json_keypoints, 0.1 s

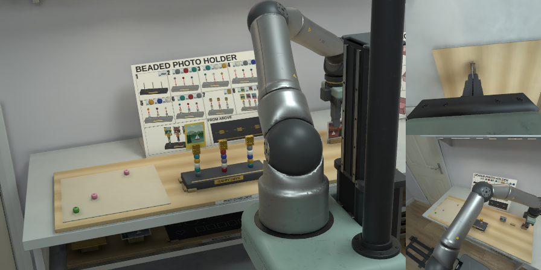R -292 -512 78, 0 0 -100, -3 100 0, 0. Base. Camera 416 990 682, -18 -92 -36, -97 22 -6
{"arm": {"points": [-292.5, -512.0, 198.1, -292.1, -522.2, 78.1, -292.8, -502.2, 78.1]}, "base": [0.0, 0.0, 0.000]}

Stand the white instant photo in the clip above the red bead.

{"arm": {"points": [-291.8, -512.0, 209.1, -291.6, -522.2, 89.1, -292.3, -502.2, 89.1]}}
